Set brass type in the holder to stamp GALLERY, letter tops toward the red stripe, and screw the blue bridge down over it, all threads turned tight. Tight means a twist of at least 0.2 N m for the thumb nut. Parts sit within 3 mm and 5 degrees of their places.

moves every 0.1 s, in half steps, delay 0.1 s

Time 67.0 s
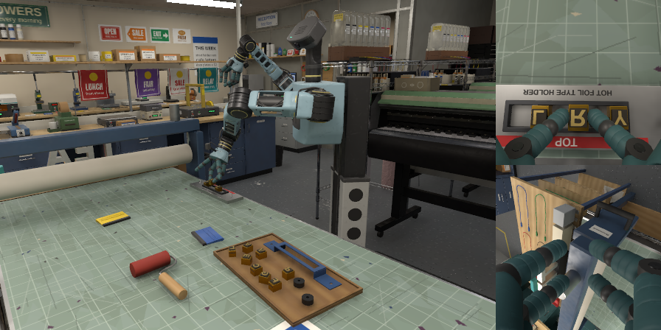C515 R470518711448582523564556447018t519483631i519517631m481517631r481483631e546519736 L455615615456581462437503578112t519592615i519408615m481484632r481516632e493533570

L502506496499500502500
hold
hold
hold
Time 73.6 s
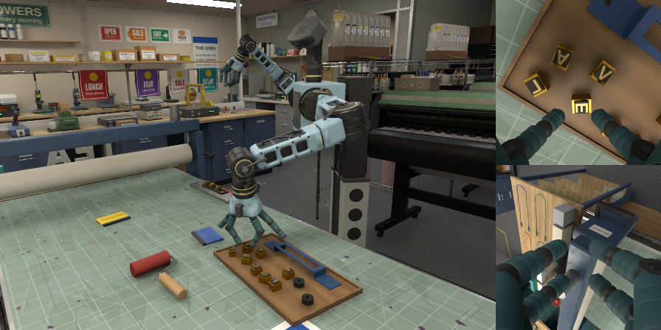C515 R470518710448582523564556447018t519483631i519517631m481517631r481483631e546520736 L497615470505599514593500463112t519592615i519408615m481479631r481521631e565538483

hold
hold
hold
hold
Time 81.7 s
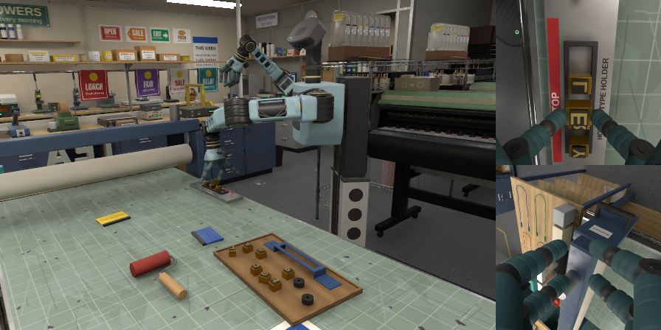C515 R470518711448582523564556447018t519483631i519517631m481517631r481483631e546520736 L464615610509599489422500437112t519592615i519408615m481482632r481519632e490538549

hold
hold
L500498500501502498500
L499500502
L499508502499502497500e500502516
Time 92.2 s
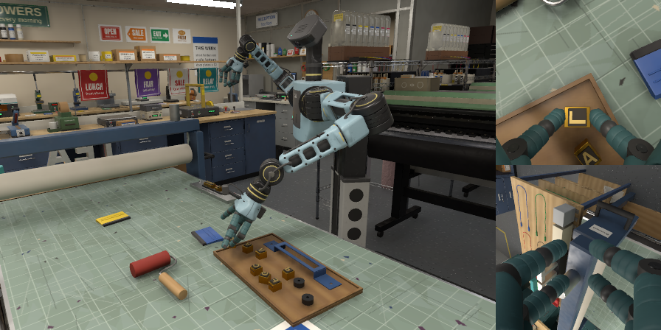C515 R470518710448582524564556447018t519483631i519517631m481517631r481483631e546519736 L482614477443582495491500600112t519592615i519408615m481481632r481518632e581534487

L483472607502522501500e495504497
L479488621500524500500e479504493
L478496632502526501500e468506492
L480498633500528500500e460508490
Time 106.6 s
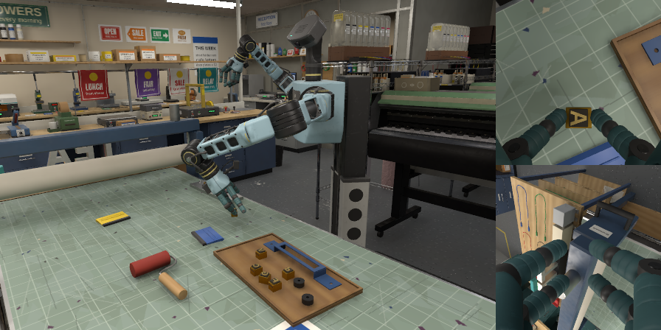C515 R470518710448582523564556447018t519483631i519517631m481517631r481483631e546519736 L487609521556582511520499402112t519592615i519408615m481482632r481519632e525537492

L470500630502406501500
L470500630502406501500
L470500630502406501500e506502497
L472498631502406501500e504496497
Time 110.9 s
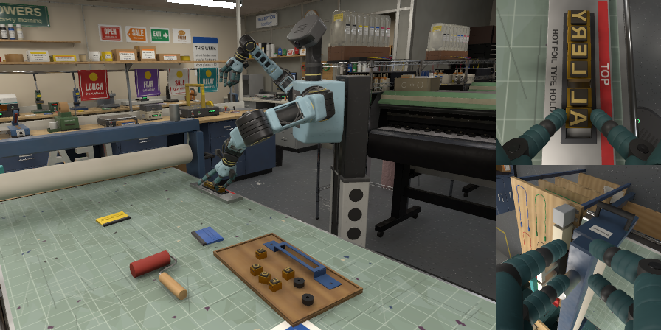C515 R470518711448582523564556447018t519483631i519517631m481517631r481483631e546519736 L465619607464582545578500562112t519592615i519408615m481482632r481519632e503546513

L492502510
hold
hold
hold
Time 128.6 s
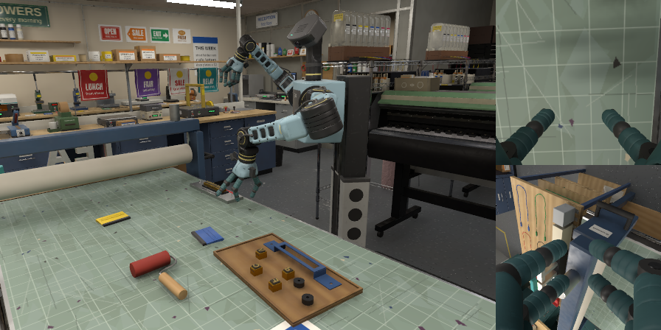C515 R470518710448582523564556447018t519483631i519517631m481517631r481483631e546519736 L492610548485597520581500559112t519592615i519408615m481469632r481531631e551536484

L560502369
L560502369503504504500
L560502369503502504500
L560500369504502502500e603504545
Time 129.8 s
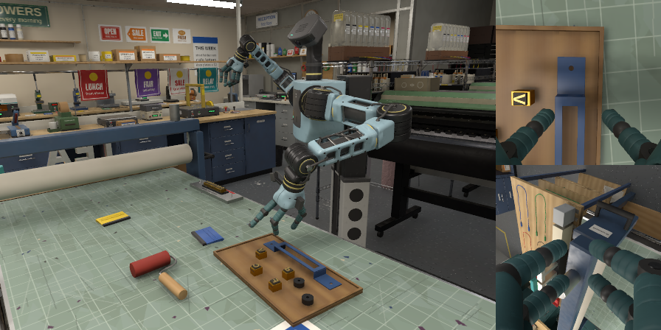C515 R470518710447582523564556447018t519483631i519517631m481517631r481483631e546519736 L522610481480593530584500554112t519592615i519408615m481469632r481531631e600542497

L533526431
L518524462
L510514482
hold
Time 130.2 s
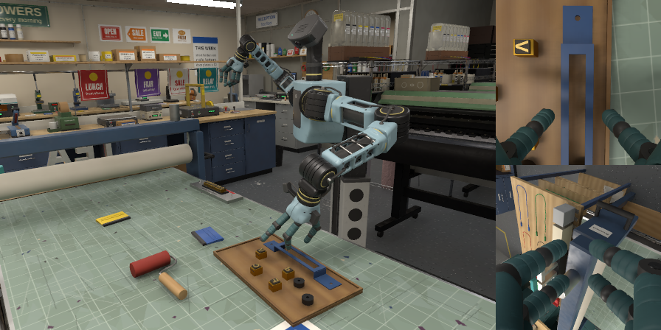C515 R470518710447582523564556447018t519483631i519517631m481517631r481483631e546519736 L528614468480593532584500553112t519592615i519408615m481469632r481531631e597543496

hold
L502500501500500500500
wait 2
L500498500
hold
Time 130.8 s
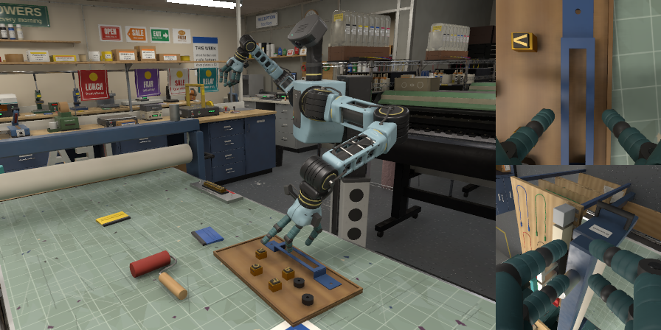C515 R470518710448582523564556447018t519483631i519517631m481517631r481483631e546519736 L528614467480593532585500553112t519592615i519408615m481469632r481531631e597543495

hold
L499498502
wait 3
L502506501
L503514499
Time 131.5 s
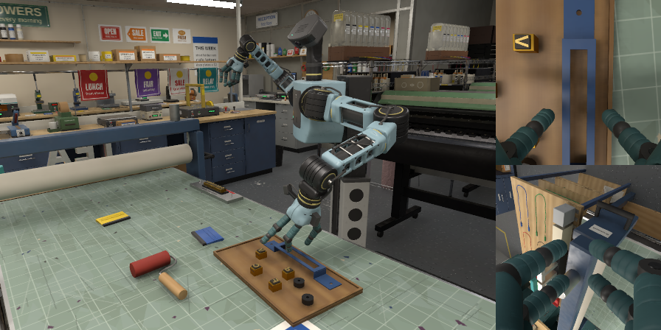C515 R470518710448582523564556447018t519483631i519517631m481517631r481483631e546519736 L528614467480593531585500553112t519592615i519408615m481469632r481531631e597543495

L503526499
L503536499
L502534501
L502526501
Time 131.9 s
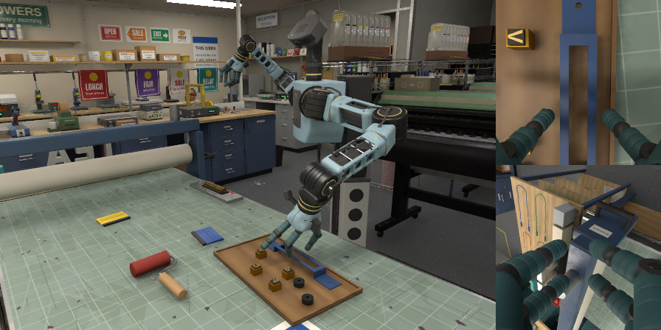C515 R470518710448582523564556447018t519483631i519517631m481517631r481483631e546519736 L528619467480593532585500553112t519592615i519408615m481469632r481531631e596543495

L502514501
hold
hold
hold
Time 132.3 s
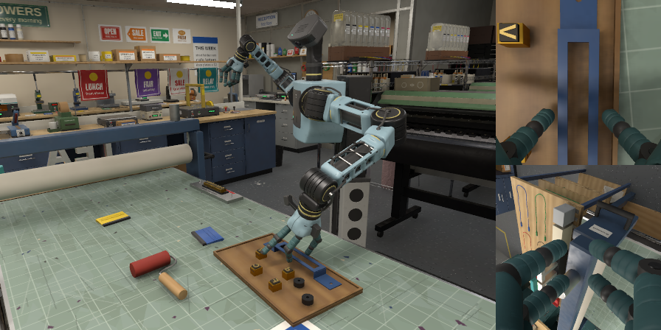C515 R470518710448582523564556447018t519483631i519517631m481517631r481483631e546519736 L528622467480593531584500553112t519592615i519408615m481469632r481531631e595544494

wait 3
L502500501
hold
hold
Lm500507500r500493500
hold
hold
Lm500505499
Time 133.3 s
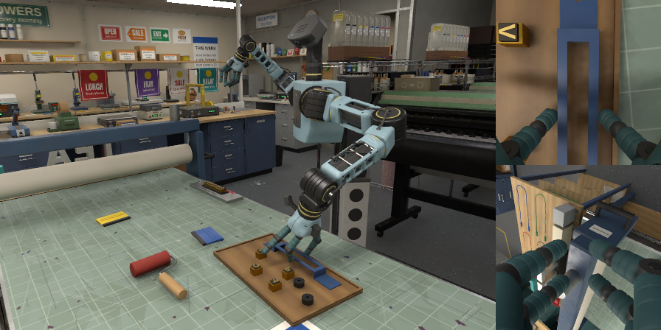C515 R470518710448582523564556447018t519483631i519517631m481517631r481483631e546519736 L528622467480593531584500553112t519592615i519408615m481473632r481527632e595544494

Lm500507499r500495499
Lm500509498r500492498
Lm500510497r500490497
Lm500511497r500488497
Lr500487497
Lm500513497
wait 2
L502484501
L502468501
L502452501
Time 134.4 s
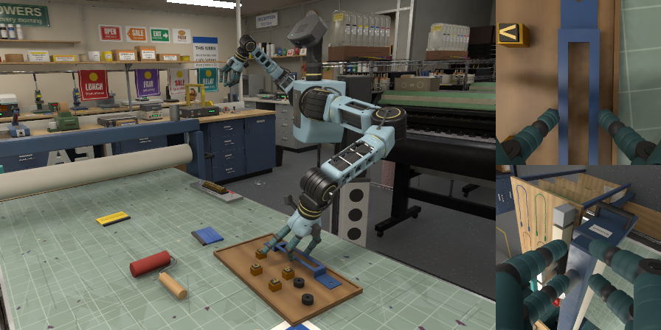C515 R470518710448582524564556447018t519483631i519517631m481517631r481483631e546519736 L528621467480593532585500553112t519592615i519408615m481475631r481526631e595544495

L501446503e512492507
L501458503e509496505
L502476501e504500502
Le500500500
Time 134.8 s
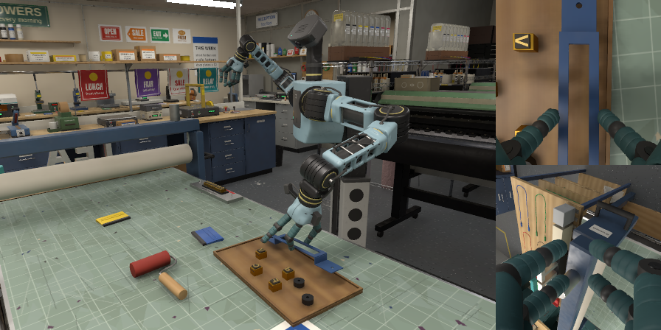C515 R470518710448582523563556447018t519483631i519517631m481517631r481483631e546519736 L528613467480593531584500554112t519592615i519408615m481475631r481526631e597542496

hold
hold
L497478510
L491462525
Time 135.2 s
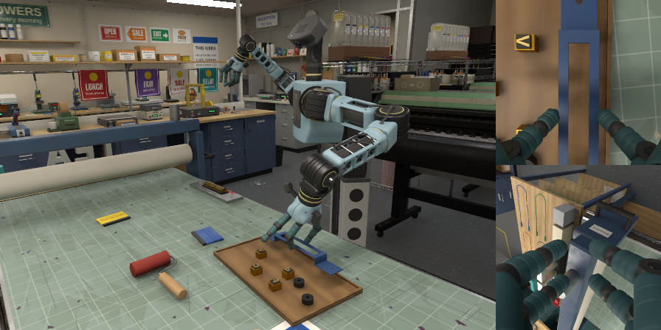C515 R470518710448582524564556447018t519483631i519517631m481517631r481483631e546519736 L528613467480593532584500553112t519592615i519408615m481475631r481526631e598542496

L478456552500498500500
L466468579
L453482602500498500500e511500508
L446490614500498500500
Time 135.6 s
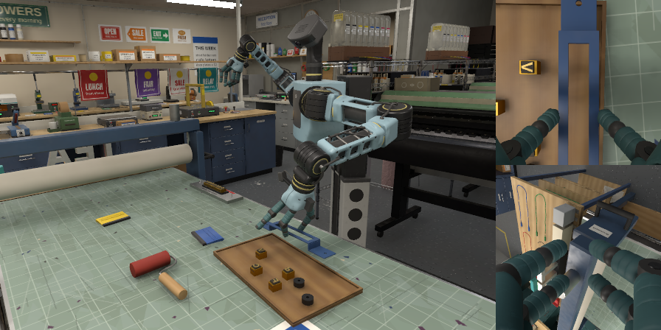C515 R470518710448582524563556447018t519483631i519517631m481517631r481483631e546519736 L524607476480593531584500554112t519592615i519408615m481475631r481526631e600540497

L445496621
L444498622502496501500
L443498624e477496483
L443498624e467502477
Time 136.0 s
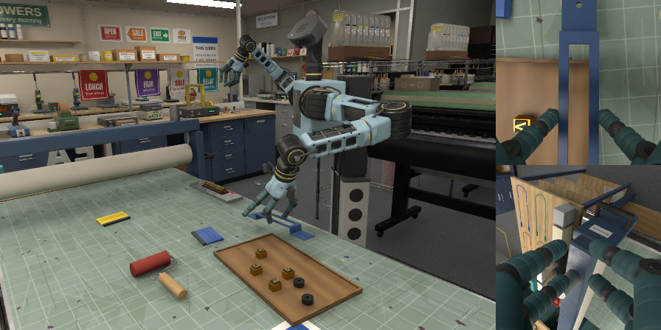C515 R470518710448582524563556447018t519483631i519517631m481517631r481483631e546519736 L514606496480593530583500556112t519592615i519408615m481475631r481526631e599540496

L443498624502498501500e455502471
L444498622e437500465
L444498622502498501500e425498461
L444498622501498503500e407494461
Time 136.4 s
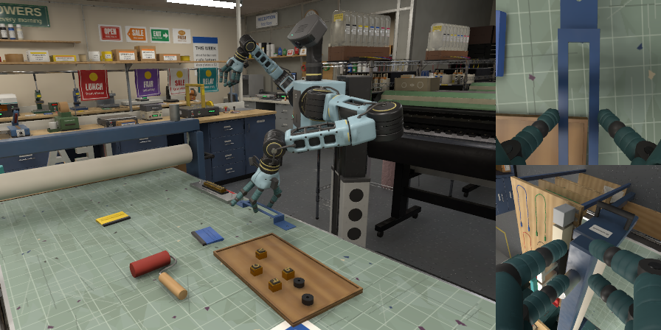C515 R470518710448582523564556447018t519483631i519517631m481517631r481483631e546519736 L505606518480593530582500557112t519592615i519408615m481475631r481526631e592540492

L444498622501496503500e390494463
L444498622
L444498622502498501500
L443498624502498501500
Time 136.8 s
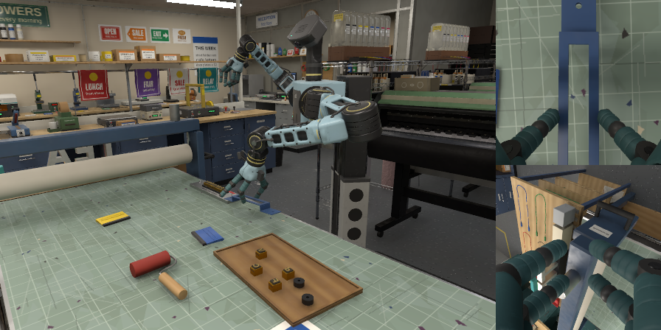C515 R470518710448582524563556447018t519483631i519517631m481517631r481483631e546519736 L495606538478593530581500558112t519592615i519408615m481475631r481526631e574538485

L443498624
L443498624502498501500
L443498624502498501500e330478539
L444498622e338478559
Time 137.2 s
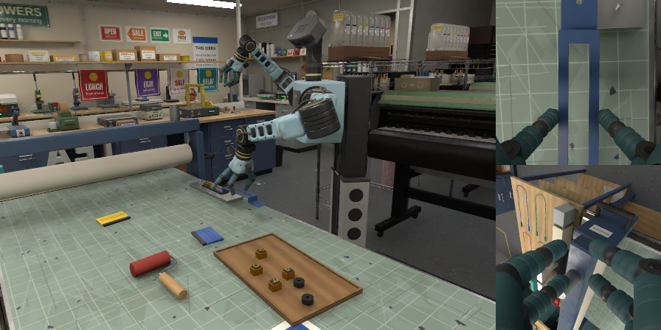C515 R470518710448582524563556447018t519483631i519517631m481517631r481483631e546519736 L485607559478593530581500559112t519592615i519408615m481475631r481526631e546536484

L444496622501496503500e349482572
L444498622e364490585
L444498622e377496592
L443496621501498503500e391500600
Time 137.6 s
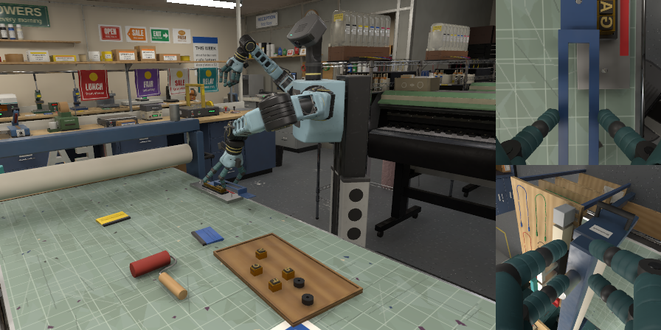C515 R470518710448582524563556447018t519483631i519517631m481517631r481483631e546519736 L475607580478593529579500561112t519592615i519408615m481475631r481526631e520532496

L443494621e403498611
L443498621502496501500e414504615
L445496618e430506612
L448498611e442510610
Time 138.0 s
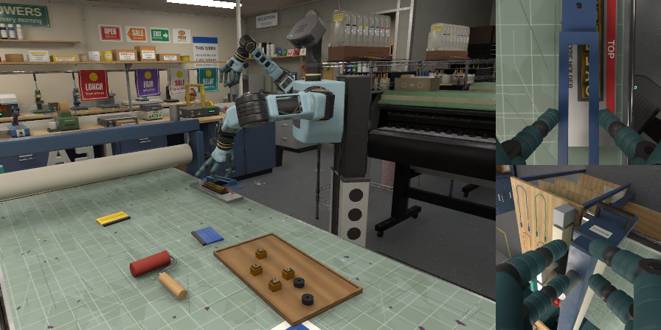C515 R470518711448582523564556447018t519483631i519517631m481517631r481483631e546519736 L465607601478593529579500562112t519592615i519408615m481475631r481526631e502532514

L459510587
L472522560501498503500
L485522531
hold
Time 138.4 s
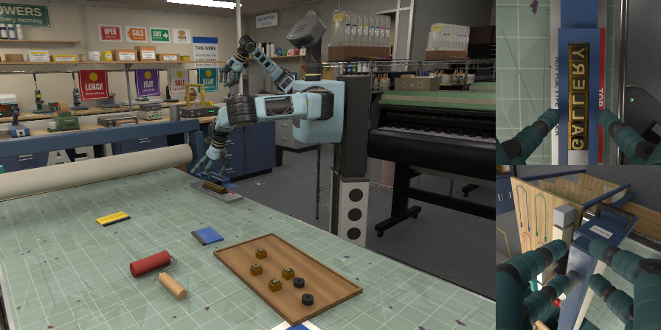C515 R470518711448582523564556447018t519483631i519517631m481517631r481483631e546519736 L458609616477593529578500563112t519592615i519408615m481475631r481526631e494535529

L499502502
hold
hold
hold
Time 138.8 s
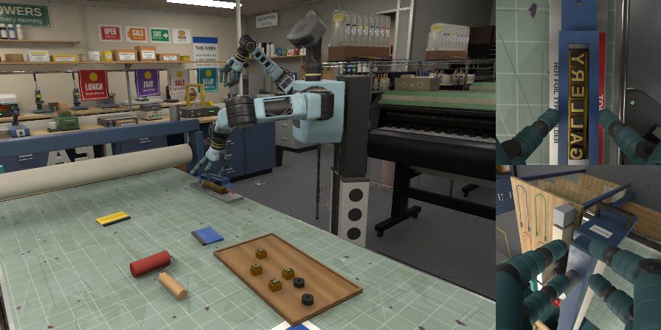C515 R470518711448582523564556447018t519483631i519517631m481517631r481483631e546519736 L458610617477593529578500563112t519592615i519408615m481475631r481526631e493536532

hold
L502498496
L503498495
hold
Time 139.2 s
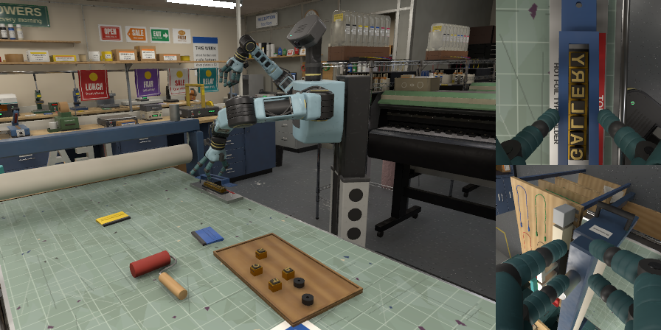C515 R470518711448582523564556447018t519483631i519517631m481517631r481483631e546519736 L458610617476593529578500563112t519592615i519408615m481475631r481526631e493536532

hold
hold
L502500496
L502506496500502500500
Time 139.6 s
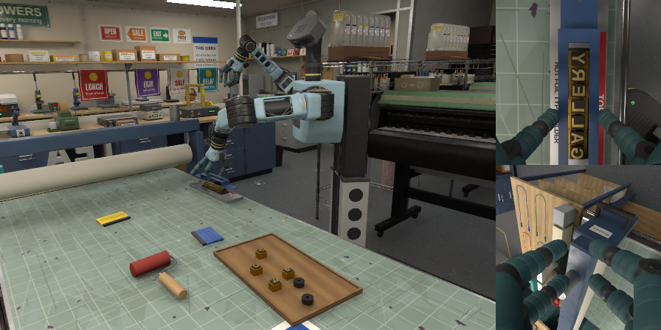C515 R470518711448582523564556447018t519483631i519517631m481517631r481483631e546519736 L458610617476593529578500563112t519592615i519408615m481475631r481526631e494536531

L502514496
L502524496
L502530496
L503532499
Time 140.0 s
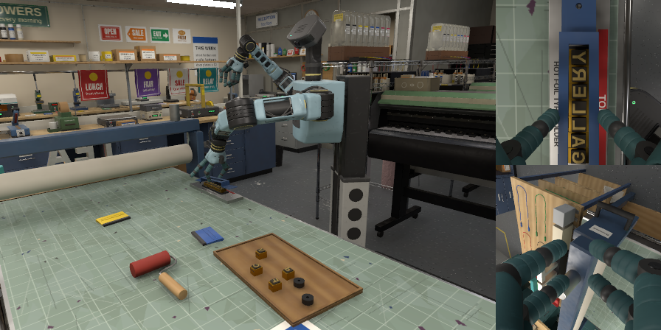C515 R470518711448582523564556447018t519483631i519517631m481517631r481483631e546519736 L458613616477593529578500562112t519592615i519408615m481475631r481526631e494537531

L503528499
L503522499
L504514497
L504508497
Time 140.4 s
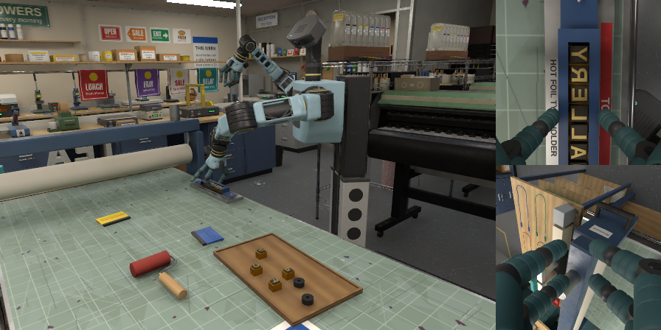C515 R470518711448582523564556447018t519483631i519517631m481517631r481483631e546519736 L458619616477593529578500562112t519592615i519408615m481475631r481526631e493540532

hold
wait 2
Lm500493500r500506500
Lm500491500r500509500
Lm500491500r500510500
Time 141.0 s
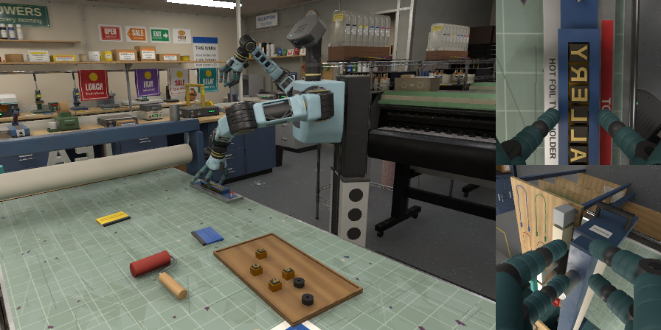C515 R470518711448582523564556447018t519483631i519517631m481517631r481483631e546519736 L458619616477593529578500562112t519592615i519408615m481474632r481527632e494541532

L501500498m500493500r500507500
Lm500499500r500500499
Lm500502500r500497500
hold
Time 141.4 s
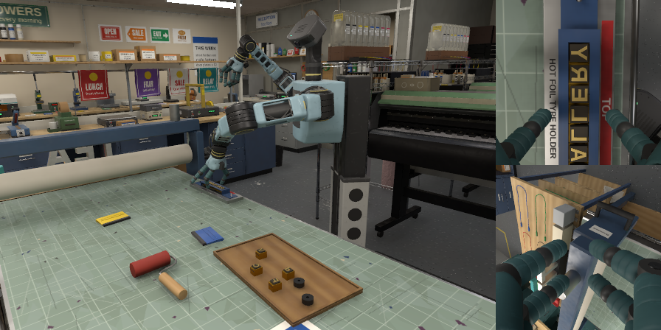C515 R470518711448582523564556447018t519483631i519517631m481517631r481483631e546519736 L458619616477593529578500562112t519592615i519408615m481466632r481535631e494541532

hold
hold
L504484497
L503468495e500476491
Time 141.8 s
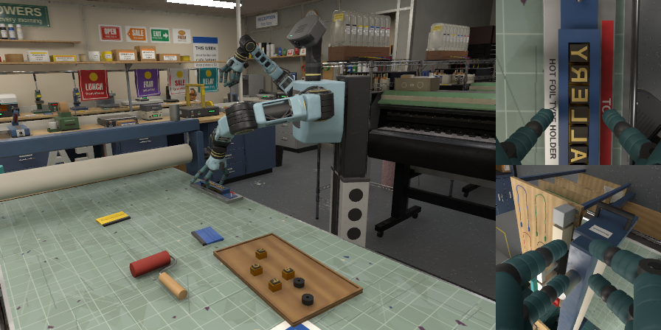C515 R470518711448582523564556447018t519483631i519517631m481517631r481483631e546519736 L458619616477593529578500562112t519592615i519408615m481468632r481532631e494541532

L508450481502506501500
L515444465502516501500
L528456433502530501500
L538474405502540501500
